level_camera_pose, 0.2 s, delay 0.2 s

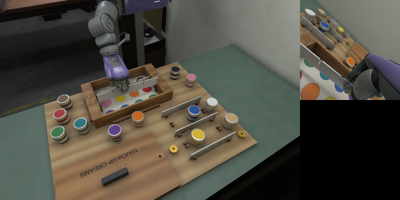R -103 477 482, -1 100 -3, 48 -2 -88, 0, tips 14 40 122, 23 55 121, 7 54 123, -8 29 65, -17 31 57. Base. Camera 1384, 0 75 66, 100 0 0
R474619371499600497548498412000t500500500i500500500m500500500r500500500l500500500 B500500500

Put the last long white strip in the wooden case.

R474622370502600499548498412000t500508497i500497499m499495498r500500498l501500502
